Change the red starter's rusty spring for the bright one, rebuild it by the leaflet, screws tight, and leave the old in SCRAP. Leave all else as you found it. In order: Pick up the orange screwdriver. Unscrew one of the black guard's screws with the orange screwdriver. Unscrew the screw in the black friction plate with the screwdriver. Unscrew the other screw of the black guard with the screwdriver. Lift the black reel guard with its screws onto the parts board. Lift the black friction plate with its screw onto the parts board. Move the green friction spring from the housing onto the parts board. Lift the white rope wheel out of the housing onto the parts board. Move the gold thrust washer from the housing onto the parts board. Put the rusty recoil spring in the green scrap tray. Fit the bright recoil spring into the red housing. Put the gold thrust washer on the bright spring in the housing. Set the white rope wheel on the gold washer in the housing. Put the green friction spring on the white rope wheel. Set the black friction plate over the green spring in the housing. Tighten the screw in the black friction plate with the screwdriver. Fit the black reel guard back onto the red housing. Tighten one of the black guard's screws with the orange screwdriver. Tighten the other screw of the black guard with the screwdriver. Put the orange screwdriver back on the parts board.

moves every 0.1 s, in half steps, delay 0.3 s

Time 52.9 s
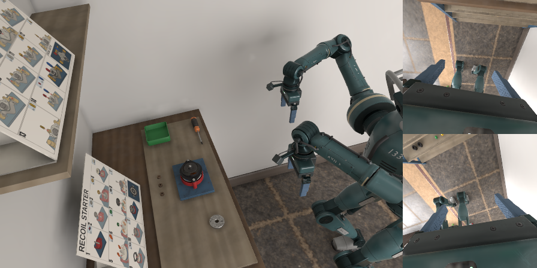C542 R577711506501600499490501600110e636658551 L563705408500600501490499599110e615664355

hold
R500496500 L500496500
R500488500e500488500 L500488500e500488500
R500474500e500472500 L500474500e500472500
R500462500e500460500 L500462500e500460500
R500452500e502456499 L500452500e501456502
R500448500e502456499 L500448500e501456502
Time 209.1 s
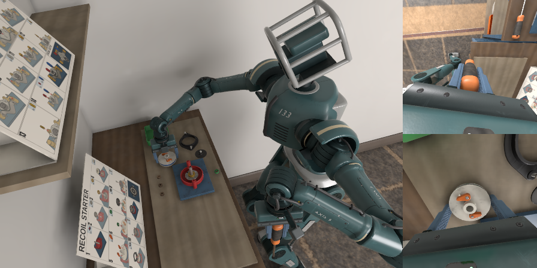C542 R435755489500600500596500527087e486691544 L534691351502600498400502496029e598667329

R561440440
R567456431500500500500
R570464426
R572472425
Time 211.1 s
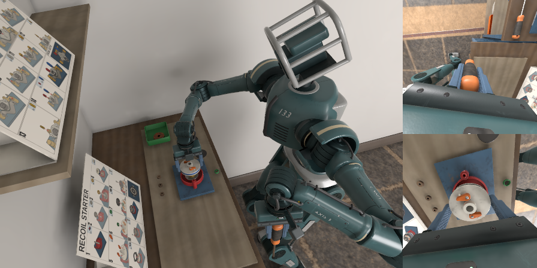C542 R467737457500600500596500527087e482689531 L534691351502600498400502496029e598667329

R498518501
hold
hold
R498502501500500500515
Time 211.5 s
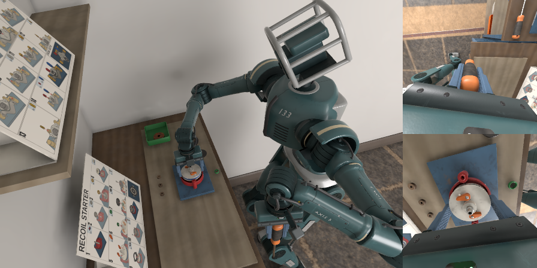C542 R467745457500600500596500527087e483692531 L534691351502600498400502496029e598667329

hold
R500502500
hold
R502488499
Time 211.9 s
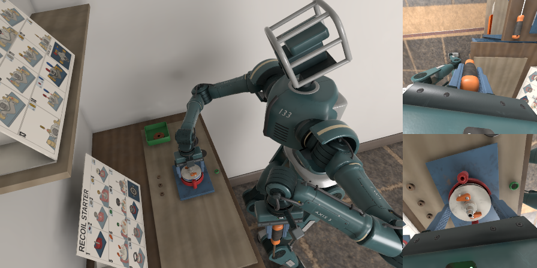C542 R467746457500600500596500527095e483693531 L534691351502600498400502496029e598667329

R500466500
R500446500
R500434500
R511440502500500500460
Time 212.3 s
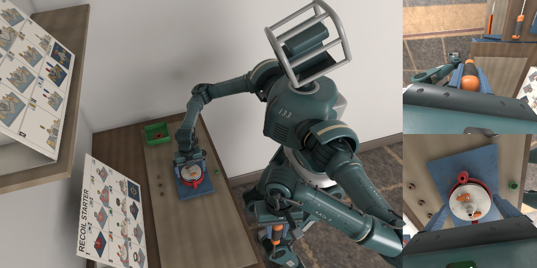C542 R467745457500600500596500527102e483693531 L534691351502600498400502496029e598667329

R527458508500500500460
R549478515500500500460
R572492521500500500460
R584508525500500500460
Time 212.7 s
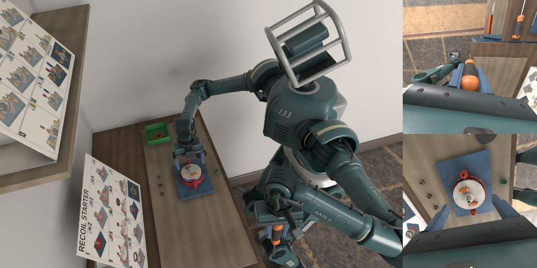C542 R468733458500600500596500527092e482687532 L534691351502600498400502496029e598667329

R586520527502500499463
R576530523
R560536517
R538544510
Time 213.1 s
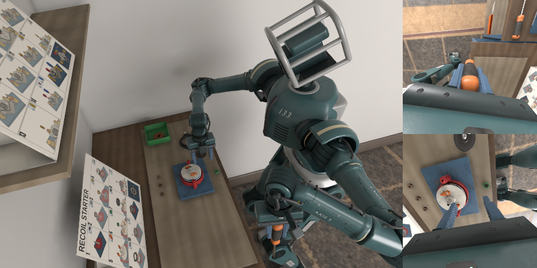C542 R483732462499600500596501527056e483688537 L534691351502600498400502496029e598667329

R518554505
R504546502
R498524501
hold
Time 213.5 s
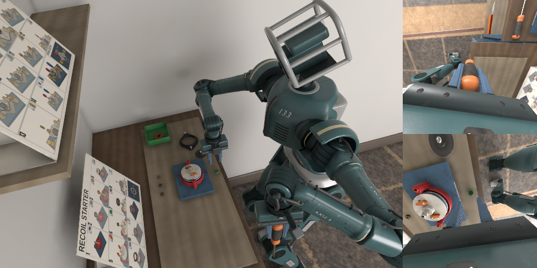C542 R494740466500600500596500527032e485692540 L534691351502600498400502496029e598667329

hold
R500500500
R500514500
R500538500
R501552502
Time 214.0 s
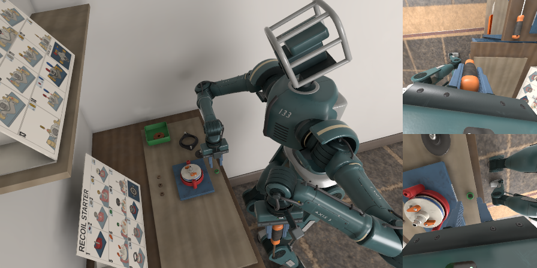C542 R494745466500600500596500527032e487695541 L534691351502600498400502496029e598667329

R500550500
R500536500
R500518500
hold
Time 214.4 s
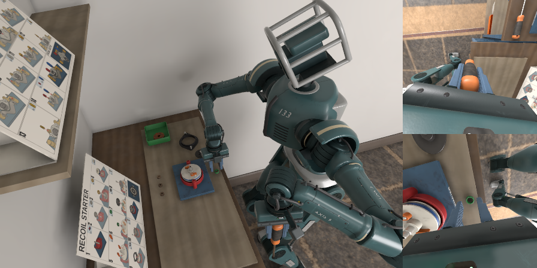C542 R495752466500600500596500527032e488698541 L534691351502600498400502496029e598667329

hold
R500500500500500500483
hold
hold
hold
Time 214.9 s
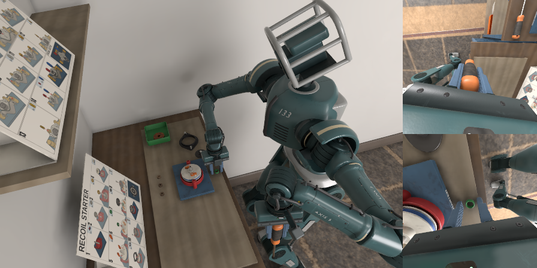C542 R495756466500600500596500527032e489700541 L534691351502600498400502496029e598667329

hold
hold
R500498500500500500494
hold
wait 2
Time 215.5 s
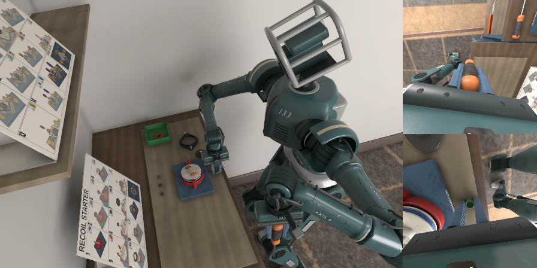C542 R495756466500600500596500527020e489700541 L534691351502600498400502496029e598667329

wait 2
R500494500
R497480499
R488450496
R472424490
R450416483
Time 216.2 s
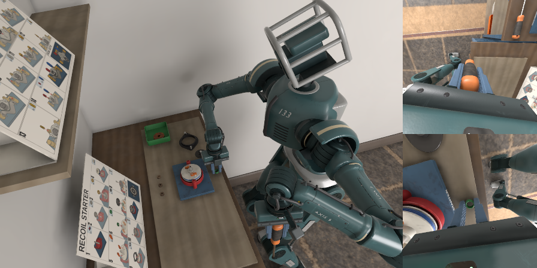C542 R495755466500600500596500527020e489700541 L534691351502600498400502496029e598667329

R432424478
R420438474
R414452473
R420474474498500501500
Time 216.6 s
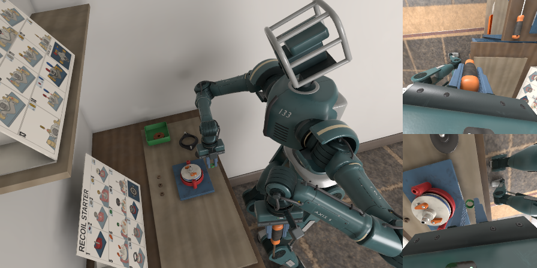C542 R490744464500600500596500527020e485693539 L534691351502600498400502496029e598667329

R436492480
R462502490
hold
hold
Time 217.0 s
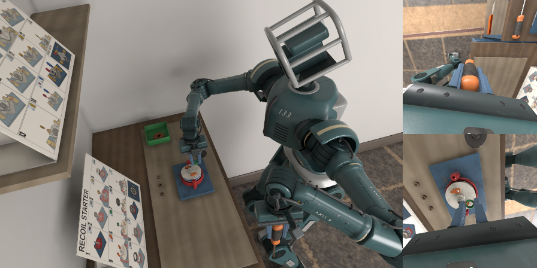C542 R472732458500600500596500527020e482687533 L534691351502600498400502496029e598667329

hold
hold
R500514500
R500528500
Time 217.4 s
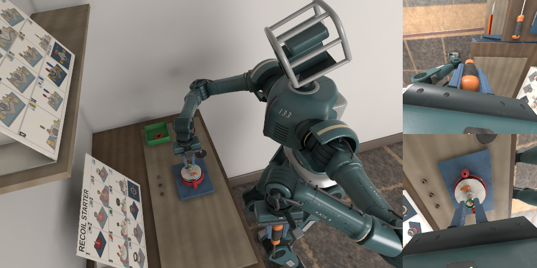C542 R467732457500600500596500527020e481686531 L534691351502600498400502496029e598667329

R500530500
R500524500
R500518500
R500516500
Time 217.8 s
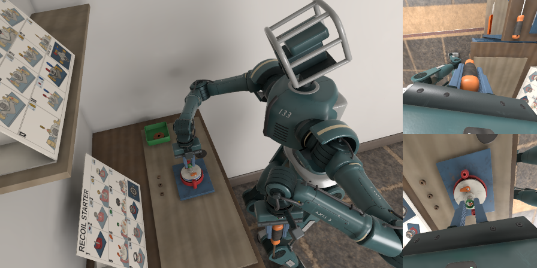C542 R467735457500600500596500527020e482688531 L534691351502600498400502496029e598667329

hold
R499504498
hold
hold
